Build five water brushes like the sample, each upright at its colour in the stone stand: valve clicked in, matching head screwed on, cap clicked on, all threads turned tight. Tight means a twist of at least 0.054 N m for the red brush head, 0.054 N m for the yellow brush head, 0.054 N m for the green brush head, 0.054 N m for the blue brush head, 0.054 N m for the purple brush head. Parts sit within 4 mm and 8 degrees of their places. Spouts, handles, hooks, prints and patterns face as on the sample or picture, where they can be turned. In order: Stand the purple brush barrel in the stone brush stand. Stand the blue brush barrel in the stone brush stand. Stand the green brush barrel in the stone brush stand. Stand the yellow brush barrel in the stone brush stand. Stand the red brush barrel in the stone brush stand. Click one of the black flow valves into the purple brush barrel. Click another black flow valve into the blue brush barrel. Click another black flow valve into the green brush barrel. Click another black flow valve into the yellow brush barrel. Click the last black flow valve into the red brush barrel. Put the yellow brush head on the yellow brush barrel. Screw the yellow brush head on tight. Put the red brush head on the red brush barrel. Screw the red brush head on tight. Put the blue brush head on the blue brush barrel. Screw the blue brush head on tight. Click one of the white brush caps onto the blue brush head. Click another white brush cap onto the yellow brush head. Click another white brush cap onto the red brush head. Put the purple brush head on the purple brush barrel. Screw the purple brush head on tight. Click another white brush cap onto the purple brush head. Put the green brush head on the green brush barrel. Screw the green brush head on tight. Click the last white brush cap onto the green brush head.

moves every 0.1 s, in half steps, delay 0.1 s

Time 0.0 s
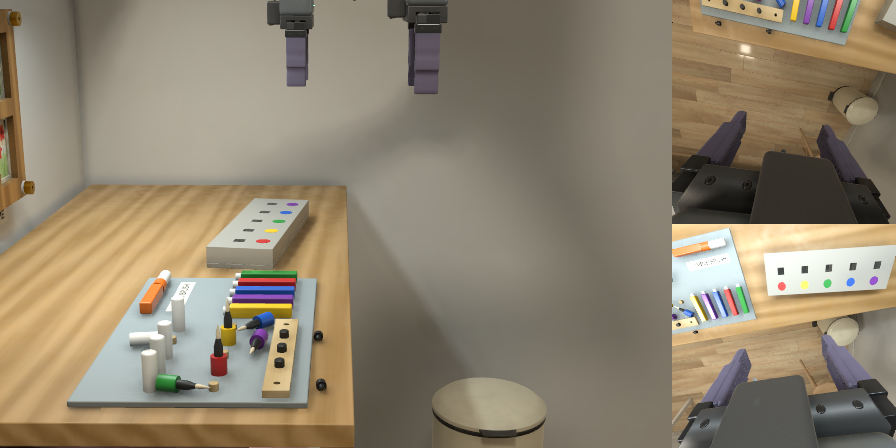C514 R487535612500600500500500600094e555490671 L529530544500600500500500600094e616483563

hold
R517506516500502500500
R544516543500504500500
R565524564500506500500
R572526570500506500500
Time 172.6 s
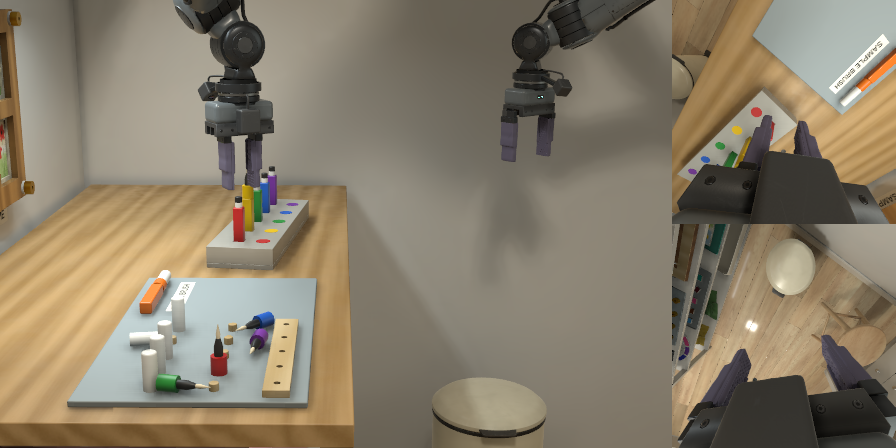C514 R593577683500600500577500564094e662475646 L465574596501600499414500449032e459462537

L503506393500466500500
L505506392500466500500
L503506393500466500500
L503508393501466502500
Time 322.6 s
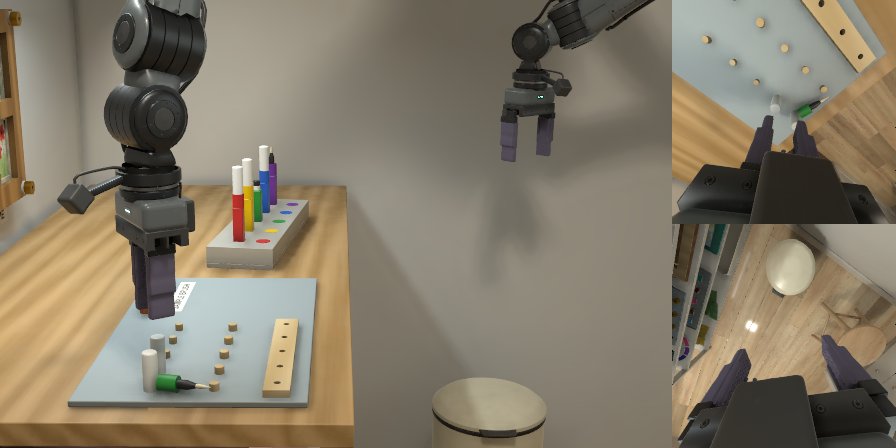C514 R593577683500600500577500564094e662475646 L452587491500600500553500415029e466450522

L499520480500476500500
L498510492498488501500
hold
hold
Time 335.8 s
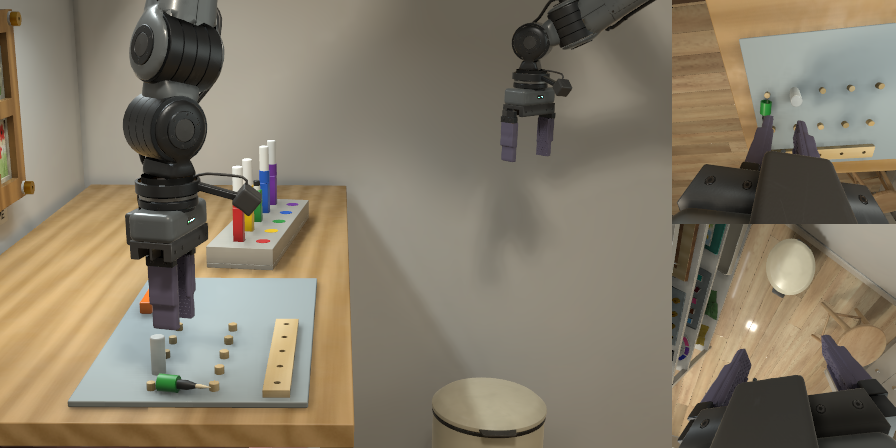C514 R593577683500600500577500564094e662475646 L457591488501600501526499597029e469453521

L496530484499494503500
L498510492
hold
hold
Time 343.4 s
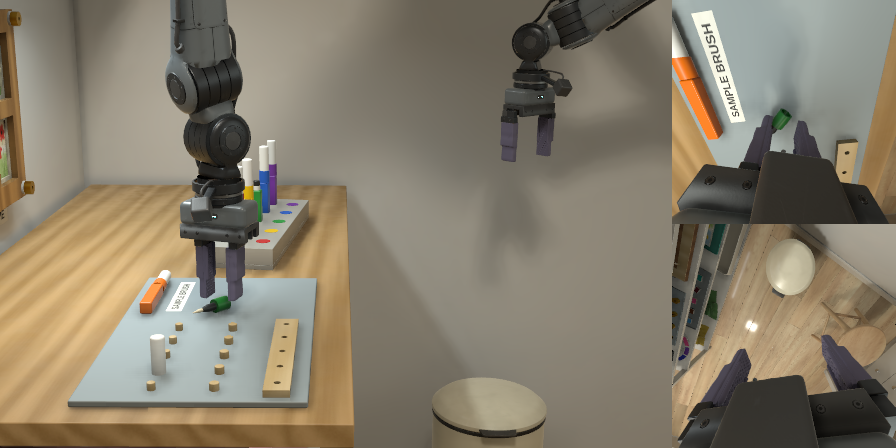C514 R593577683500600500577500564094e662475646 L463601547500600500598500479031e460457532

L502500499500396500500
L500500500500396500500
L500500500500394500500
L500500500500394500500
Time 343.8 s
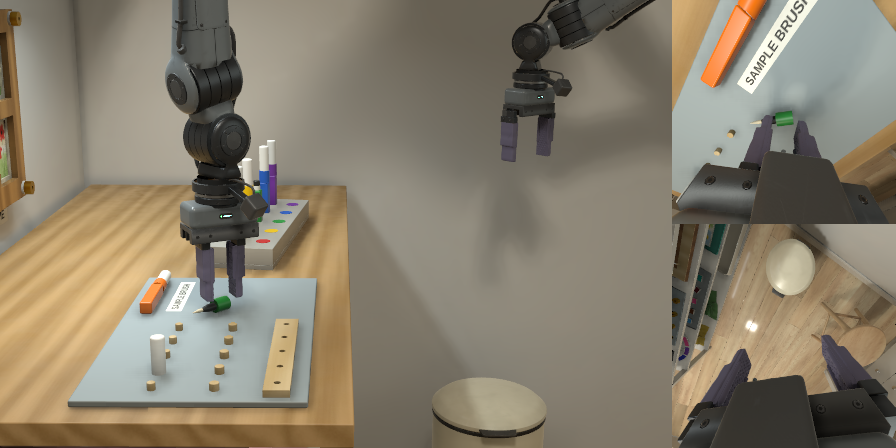C514 R593577683500600500577500564094e662475646 L463601547500600500583500555031e461457530

L500500500500396500500e504502495
L500500500500396500500
L498500501500396500500
L502500499500396500500
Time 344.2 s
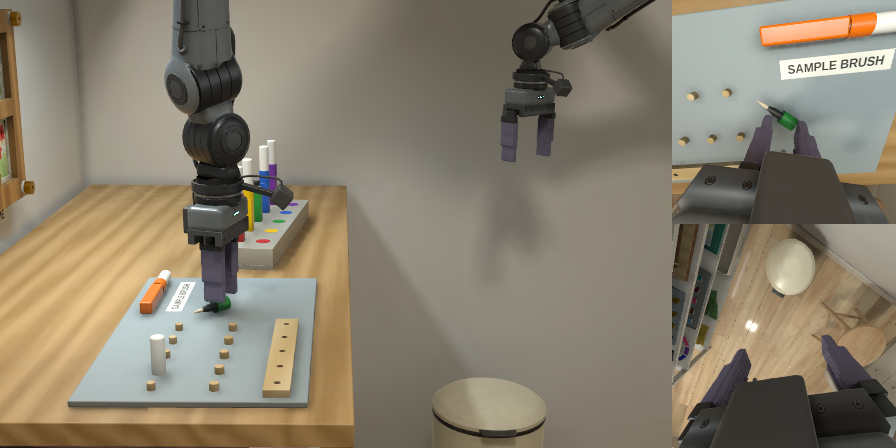C514 R593577683500600500577500564094e662475646 L463601547500600500528500596031e463458529

L502500499500402500500
L502494499503432489500
L501490502510464479500
L500488500515478477500
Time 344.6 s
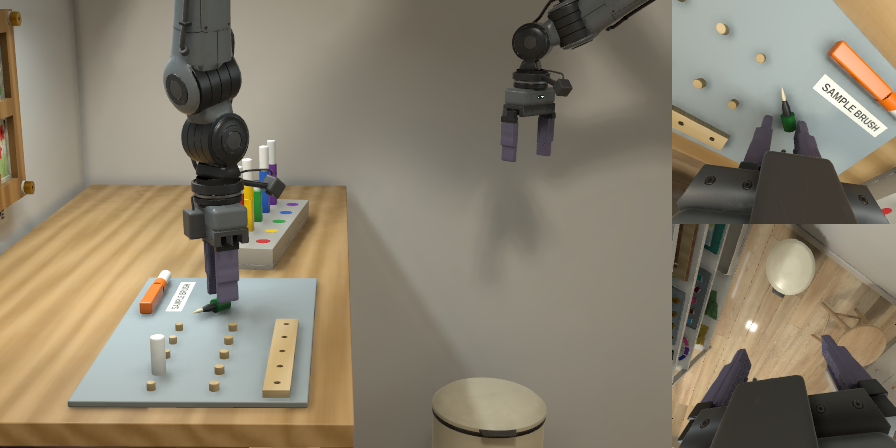C514 R594577683500600500577500564094e662475646 L463601547504600502453500588031e465458527

L503488501519480475500
L503488501519480475500
L501488502519480475500
L502490504519480477500
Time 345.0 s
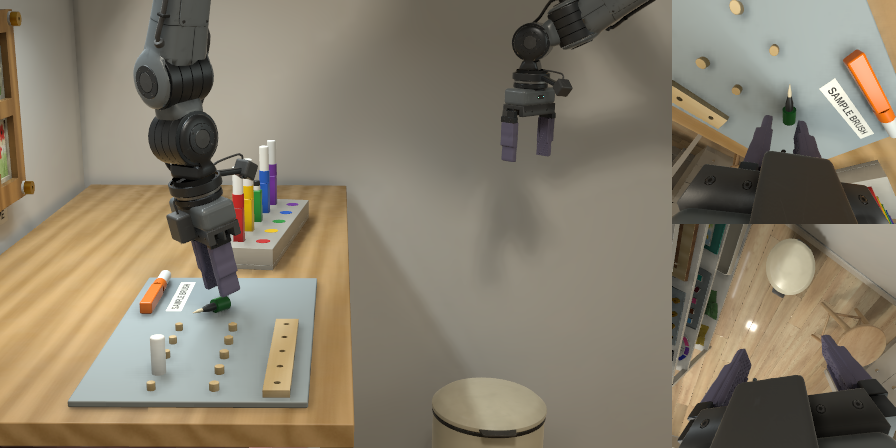C514 R593577683500600500577500564094e662475646 L463598547519597514440500580031e465457527

L502490504519482479500
L501492502518484482500
L500494500513488486500
L501498502508494494500
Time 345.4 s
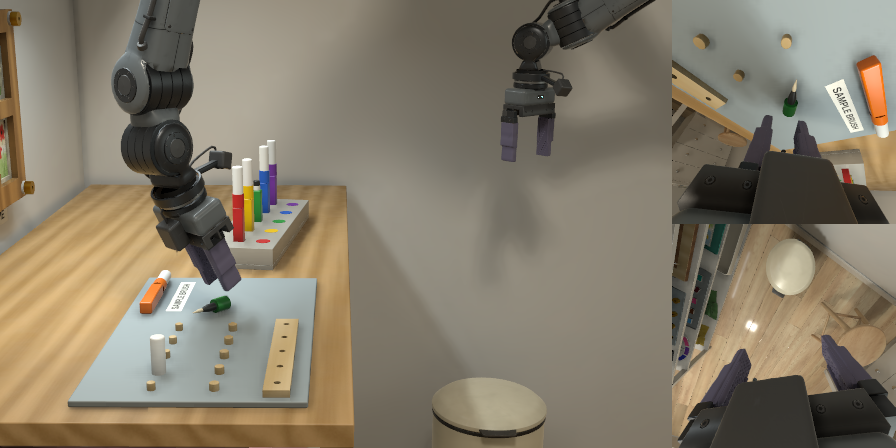C514 R593577683500600500577500564094e662475646 L464596548531590531429500571031e466459527

hold
L500500500
hold
L498504501
L496522505e512528510
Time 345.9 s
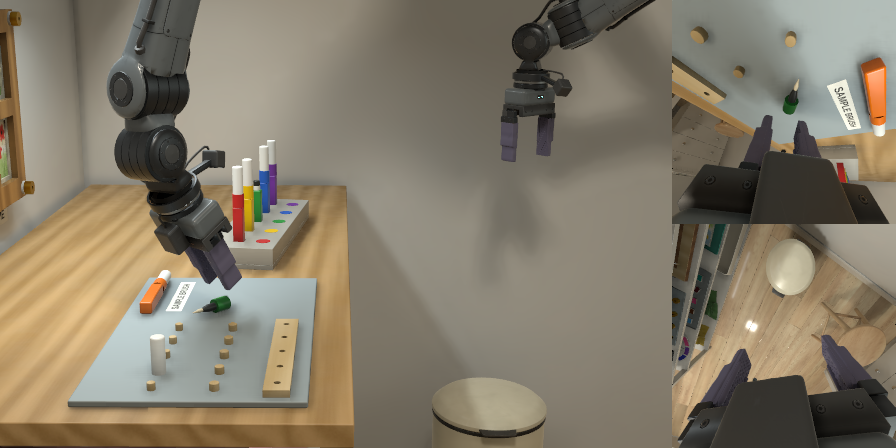C514 R593577683500600500577500564094e662475646 L464595548534587537426500568031e466460527

L494540505500502500500e517550520
L498540505e515546524
L497526504e509530518
L497516499e508518512
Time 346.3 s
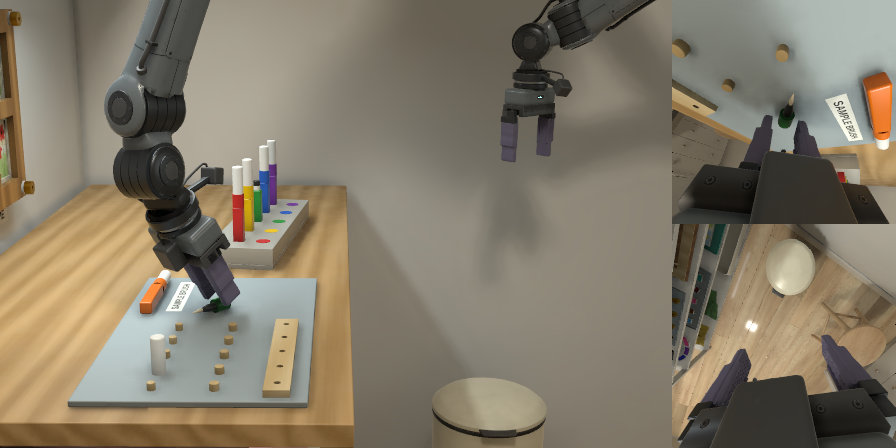C514 R593577683500600500577500564094e662475646 L463602549534586537427500568031e469469531

L501510497e507514505
L500506500
L500502500
hold
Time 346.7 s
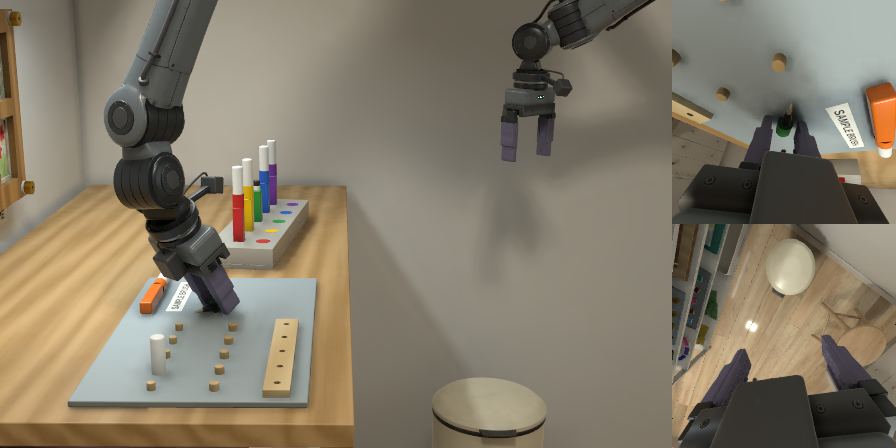C514 R593577683500600500577500564094e662475646 L463605549534587537427500568031e470472533

L500500500498500501482
L500500500
hold
hold
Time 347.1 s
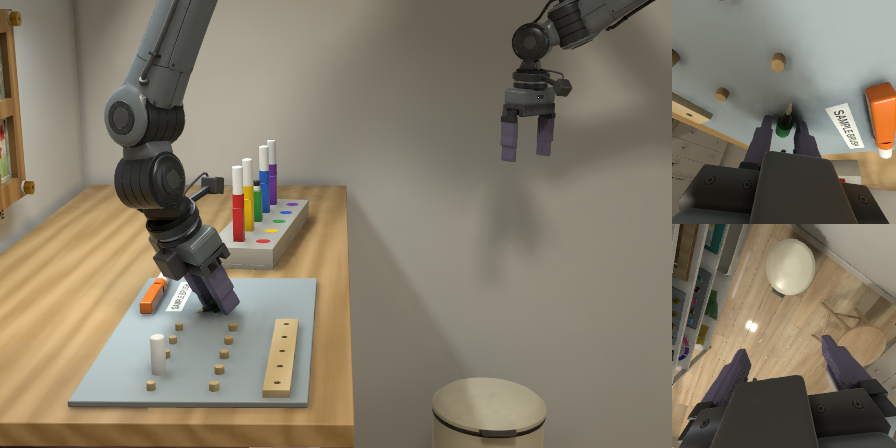C514 R593577683500600500577500564094e662475646 L463605549534587536427500568027e470472532

hold
hold
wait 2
L500488500
L501474502e503476476
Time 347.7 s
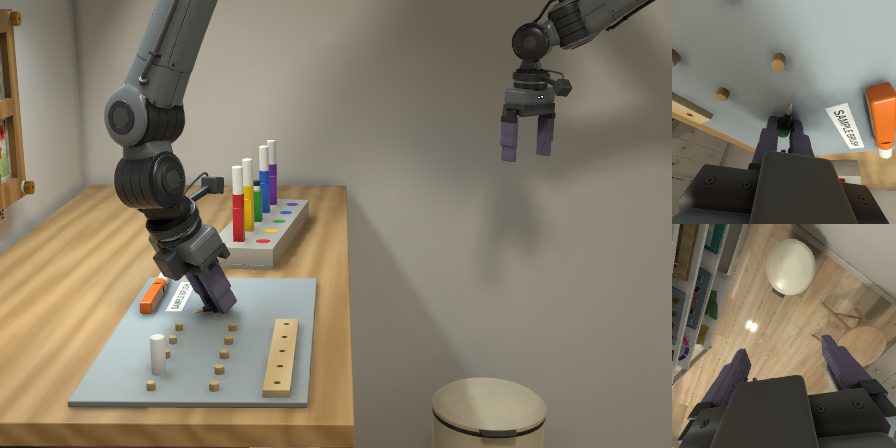C514 R593577683500600500577500564094e662475646 L463604549534587536427500568019e470472532

L499454507493504508500e503446453
L499434516484512517500e496416444
L499426537478514523500
L501430555479514524500
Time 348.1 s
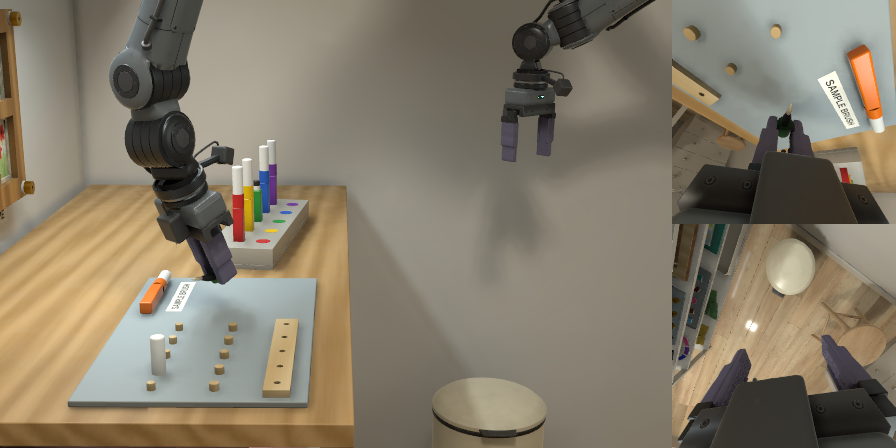C514 R593577683500600500577500564094e662475646 L463593551527593526431500572019e470460523

L505440567479514524500
L506448569481514523500
L506454578481514523500e512512494
L505456585480516526500e537550490
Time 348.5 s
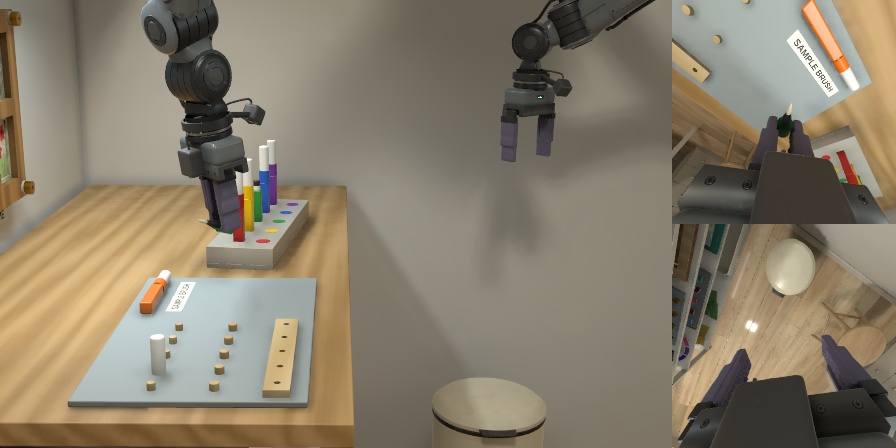C514 R593577683500600500577500564094e662475646 L463580566511599509439500579019e466447520

L508458586479516529500e554582495
L503460589480514531500e569612512
L502466591482514530500e581636535
L503470593482514530500e591646564
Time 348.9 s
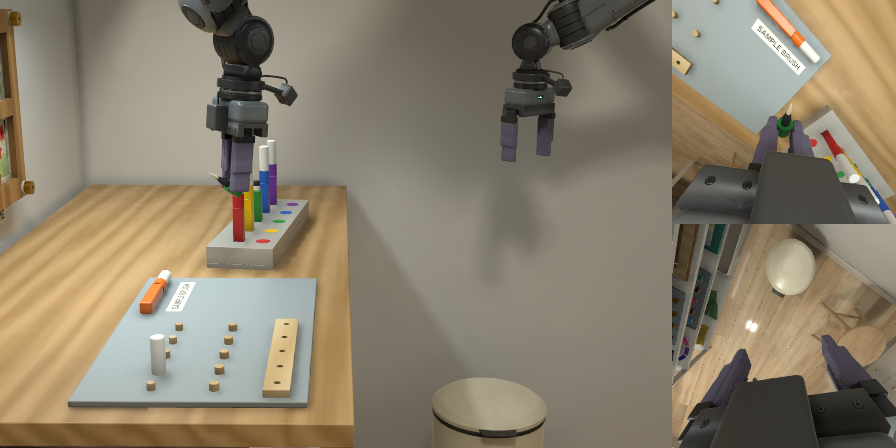C514 R593577683500600500577500564094e662475646 L464570585490599494448500586019e477463520

L502474596482516531500e599644588
L502476600485516532500e590620598
L503480602485516532500e540576587
L503482602485516532500e474534576
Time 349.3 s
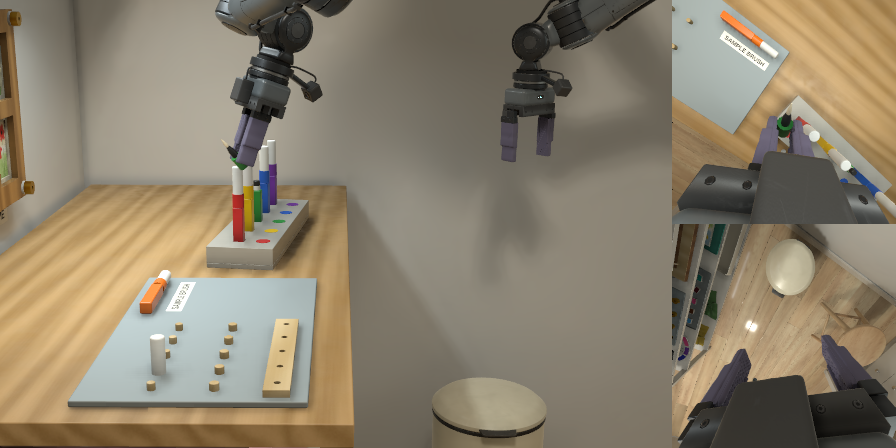C514 R594577683500600500577500564094e662475646 L465564606466593485459499591019e497492536

L504488599486516534500e429512577
L504494595488516533500e417504588
L506500591490516532500e423500600
L506506587491514531500e433494611
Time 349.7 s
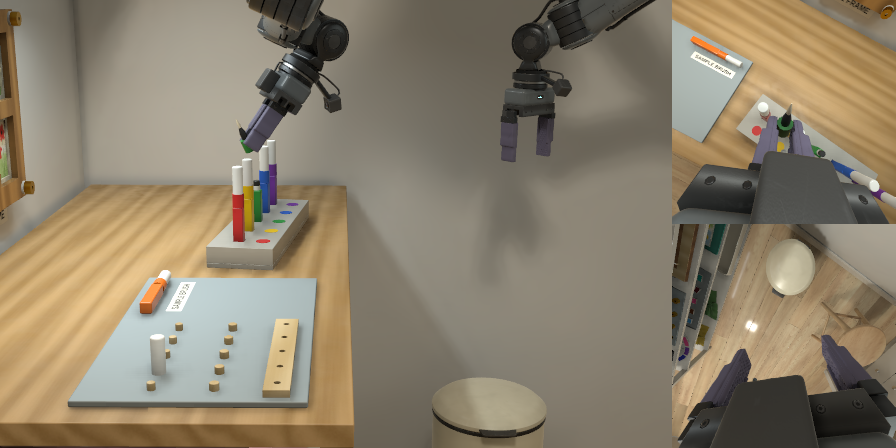C514 R593577683500600500577500564094e662475646 L466562628442579482470500595019e487497554

L505518580492516533500e446490618
L504530574492516533500e462488623
L502542557493514530500e479488616
L502554539494514528500e495488604
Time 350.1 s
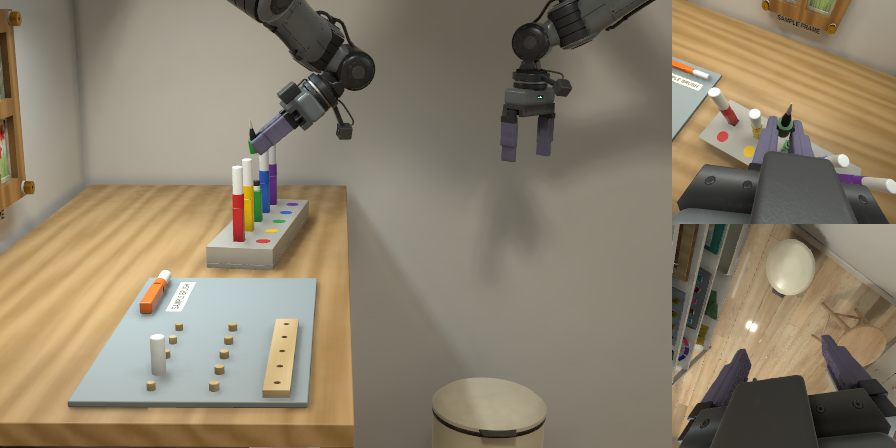C514 R593577683500600500577500564094e662475646 L466567645421560485480500598019e475496581

L501552520497512520500e506494578
L499540507498506510500e508498543
L500524500
L502510499
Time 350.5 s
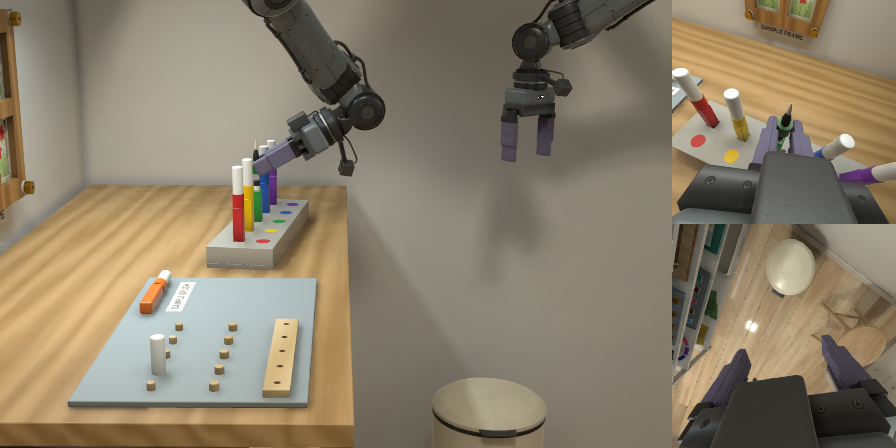C514 R593577683500600500577500564094e662475646 L466577649413548488487500599019e475494598

hold
hold
hold
L499502498
L501506497
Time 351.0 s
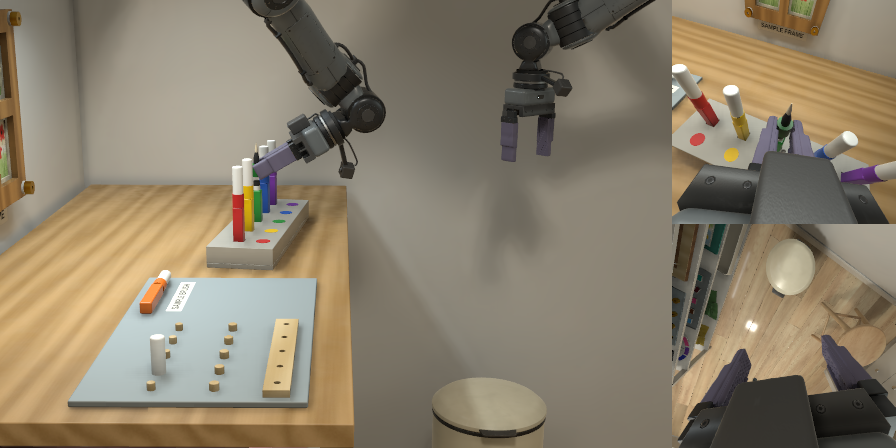C514 R593577683500600500577500564094e662475646 L466577649414549489487500599019e476494598

L502510499501500497500
L502512499
L500512500
L500510500
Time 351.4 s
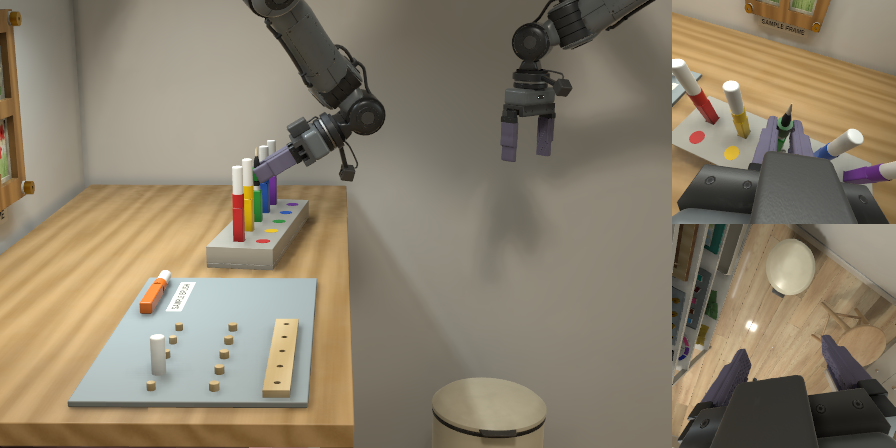C514 R593577683500600500577500564094e662475646 L466579648414550489487500599019e476494599

L498510501
L500512500
L500512500
L502512499
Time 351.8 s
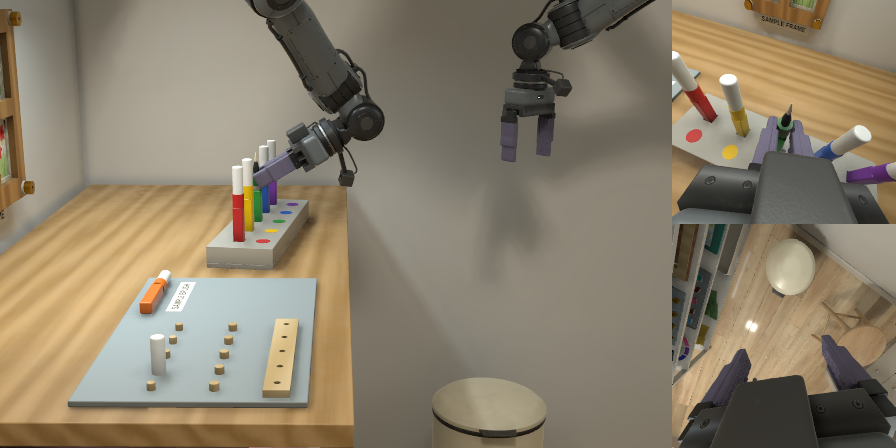C514 R593577683500600500577500564094e662475646 L466582648414550489487500599019e477495600

L502512499
L502500499
hold
hold
